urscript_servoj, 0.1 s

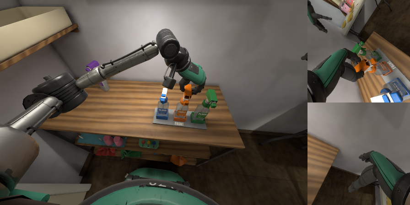R joints 68 88 -39 97 80 -77 18, 490 -497 351, 0 0 -100, 99 -17 0, 96, tips 15 -12 123, 21 106 124, 4 106 125, -13 107 122, -28 104 102. L joints 75 21 -66 104 72 -70 -24, 448 -98 240, 29 -1 -96, 7 100 1, 21, tips 15 -27 124, 24 -63 125, 6 -64 125, -10 -43 56, -22 -42 50. Torso joints 259. Base. Camera 127 10 545, 62 8 -78, 11 -99 -1
servoj([1.1812, 1.5300, -0.6891, 1.6865, 1.3986, -1.3399, 0.3105]) # right
rq_move(0) # right
set_thumb([0.015, -0.012, 0.123]) # right
set_index([0.021, 0.106, 0.124]) # right
set_middle([0.004, 0.106, 0.125]) # right
set_ring([-0.013, 0.107, 0.122]) # right
set_little([-0.028, 0.104, 0.102]) # right
servoj([1.3143, 0.3665, -1.1461, 1.8111, 1.2575, -1.2292, -0.4187]) # left
rq_move(198) # left
set_thumb([0.015, -0.027, 0.124]) # left
set_index([0.024, -0.063, 0.125]) # left
set_middle([0.006, -0.064, 0.125]) # left
set_ring([-0.010, -0.043, 0.056]) # left
set_little([-0.022, -0.042, 0.050]) # left
set_torso([0.259])
set_base([0.000, 0.000, 0.0000])

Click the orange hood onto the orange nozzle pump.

servoj([1.2852, 0.3819, -1.1422, 1.8238, 1.2509, -1.1931, -0.4282]) # left
rq_move(239) # left
set_thumb([0.017, -0.042, 0.120]) # left
set_index([0.023, -0.056, 0.123]) # left
set_middle([0.006, -0.057, 0.123]) # left
set_little([-0.021, -0.041, 0.051]) # left
